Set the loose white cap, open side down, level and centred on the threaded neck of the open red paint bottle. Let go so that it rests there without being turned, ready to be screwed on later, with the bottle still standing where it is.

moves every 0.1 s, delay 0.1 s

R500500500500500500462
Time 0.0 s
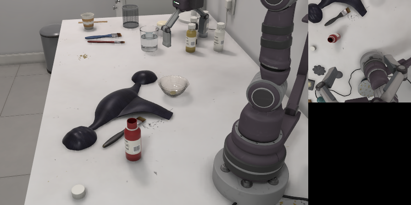C533 R517569421501600507579495561092e554535393

R494503498500499501500
R485507496499497503500
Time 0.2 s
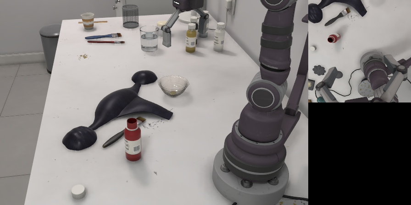C533 R517569421501600507579495561091e554535393

R471514492498494507500
R457522487498491511500
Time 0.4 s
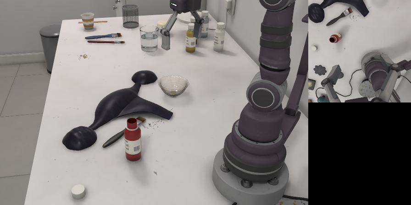C533 R514570420499600506578497563077e553535393

R445529481498489514500
R438534476499488515500
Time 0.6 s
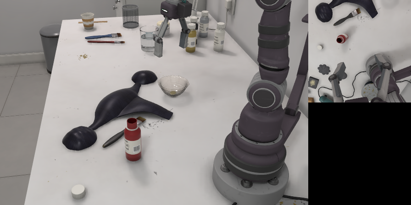C533 R507574418493600505575502567059e552536393

R436538471501488516500
R437541468502487517500
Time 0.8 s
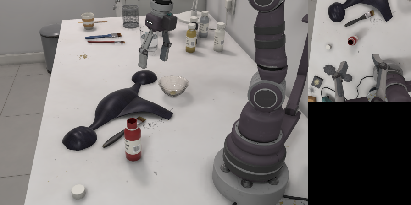C533 R497579414485599503570509571054e549536394

R440544464505487517500
R444546462507486517500
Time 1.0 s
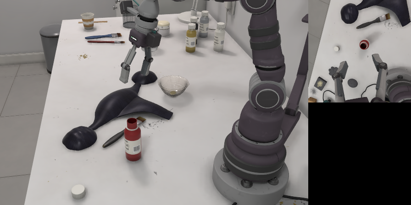C533 R487586409476597503563514576054e545537394

R449549459510485518500
R454551457513483518500e470513481
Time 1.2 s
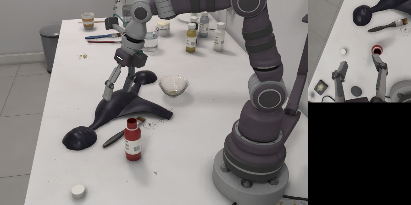C533 R478593403467594504556516581054e541538393

R460554455515481519500
R467557453518478520500
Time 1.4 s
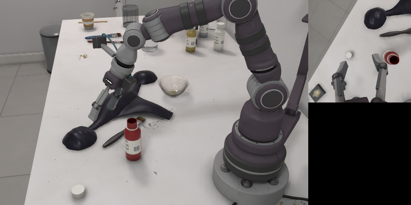C533 R470602396458590507547515587054e536540391

R476559454518477520500
R486561457517477519500
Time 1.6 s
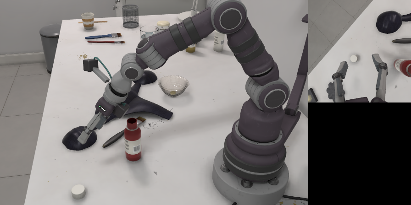C533 R465611389447584510535510593054e530543387

R495556467513480514500
R501547478509486509500
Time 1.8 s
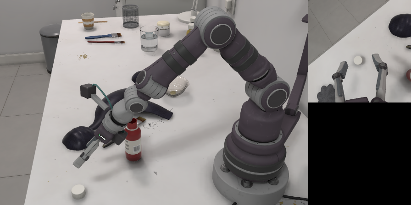C533 R463621382438578511523504597054e525548382

R503532488504492505500
R503518495
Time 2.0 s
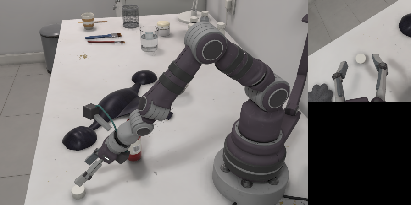C533 R463628379434574510515501599054e521553378

R501508498
hold
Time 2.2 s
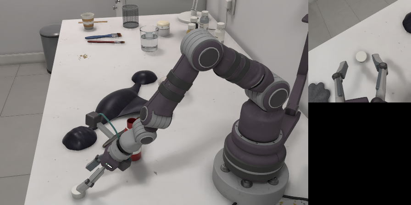C533 R463631378433573509514500599054e520555376

hold
R500500500
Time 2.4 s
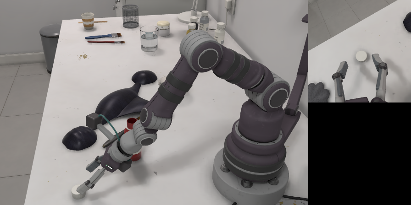C533 R463631378432573509513500599054e519556376

hold
R497503501
R492508502
R487515503
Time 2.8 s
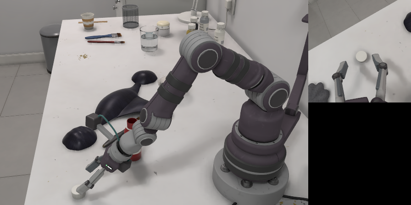C533 R463632378432573509513500599054e519556376

R485522503
R487524503
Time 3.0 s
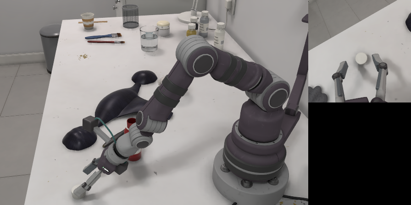C533 R461634379432573509513500599054e518558376

R491522502
R496516501
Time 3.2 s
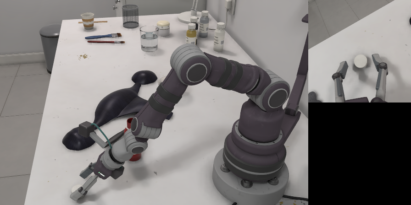C533 R458638379433573509513500599054e515562376

hold
hold
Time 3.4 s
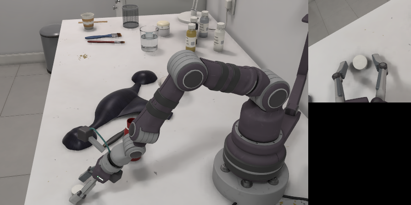C533 R458641379432573509513500599054e514565376

hold
R500501500
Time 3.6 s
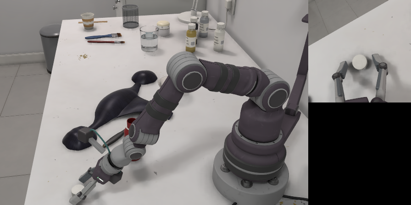C533 R458641379432573509513500599054e514566376

hold
R500500500501500500460
R500500500501500500460
R500500500500500500460
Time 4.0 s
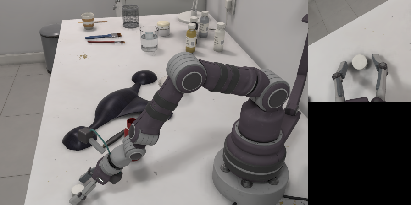C533 R458642379432573509513500599054e514566376

R500500500500500500460
R500500500500500500460
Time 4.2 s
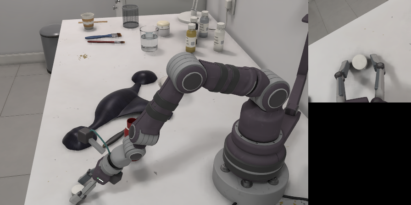C533 R458642379432573509513500599043e514566376

R500500500500500500461
hold
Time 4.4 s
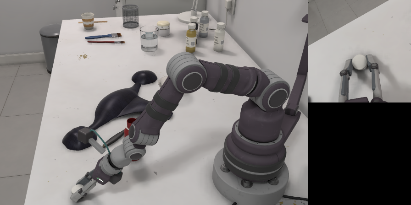C533 R458642379432573509513500599030e514566376

hold
hold
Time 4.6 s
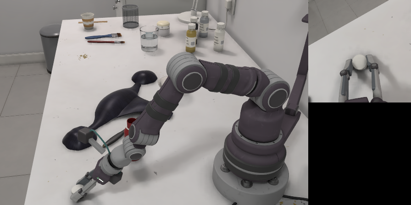C533 R458642379432573509513500599029e514566376

R500495500
R500488500
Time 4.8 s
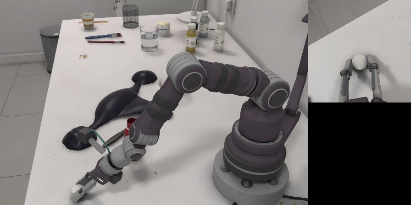C533 R458642379432573509513500599029e514566376

R502475502500502499500
R506461505499504497500
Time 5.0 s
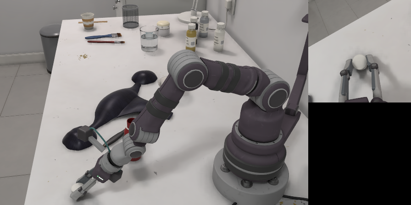C533 R458639379432573509513500599029e514565376

R512449511498508495500
R520441518497512493500
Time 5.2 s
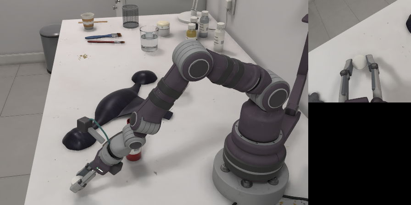C533 R459633380434574510516500599029e516560377

R528440526497516491500
R537443533497519490500
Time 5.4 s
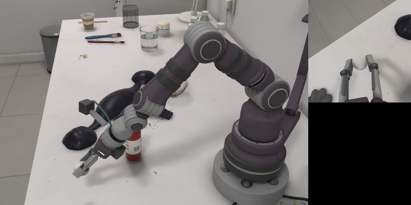C533 R462623383438577513522501597029e521553379

R545451538497521490500
R552461542497522491500
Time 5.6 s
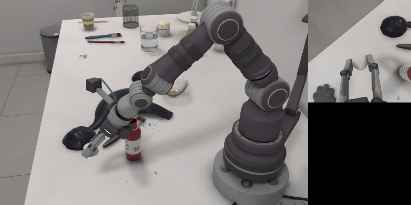C533 R468614388443580518532501595029e528546382

R555475541497522492500
R555488539498521493500
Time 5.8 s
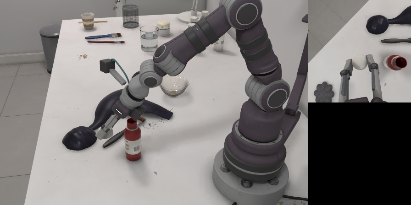C533 R476608395450583523543501590029e535540385

R548499532498517495500
R538506524499513496500
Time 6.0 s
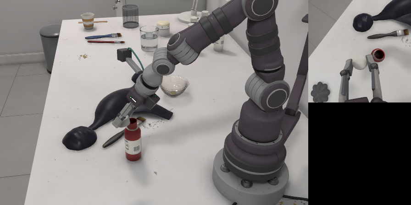C533 R485606401455585527553501585029e542537387

R526508515500509498500
hold
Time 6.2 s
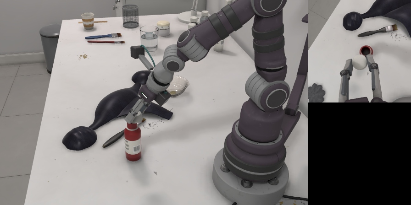C533 R491607405459586529559501581029e546536389

hold
hold
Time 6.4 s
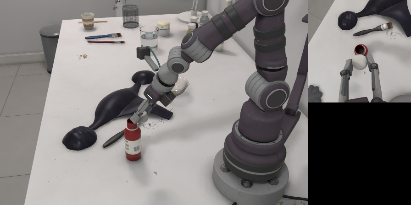C533 R493608406460586531561500579029e547536389

hold
R499500501
R496500504
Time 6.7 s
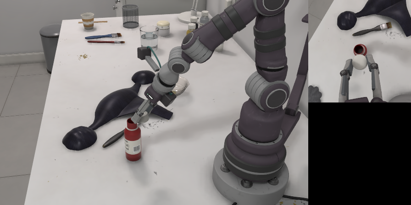C533 R493608406460586531561500579029e547536389

R491501508
R485502512
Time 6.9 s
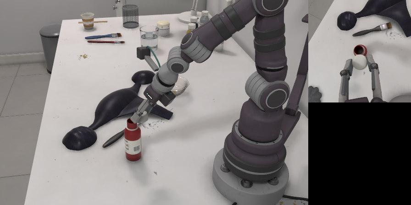C533 R492608406460586531561500579029e547536389

R482504515
R483505514
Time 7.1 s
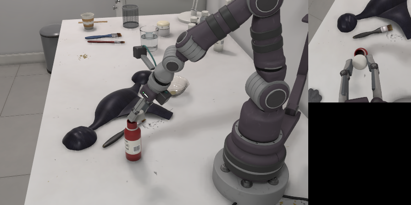C533 R490609408460586531561500579029e545537389

R487507511
R492508506
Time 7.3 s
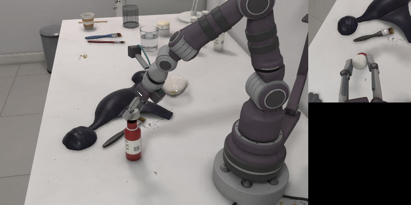C533 R487609411460586531561500579029e542537389

R497509502
R501507498
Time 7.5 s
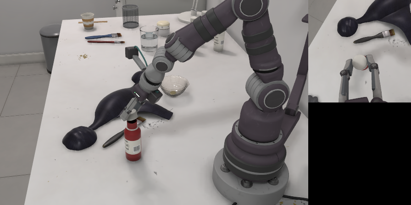C533 R486611412460586531561500579029e540538389

R504505496
R505503496501500502500
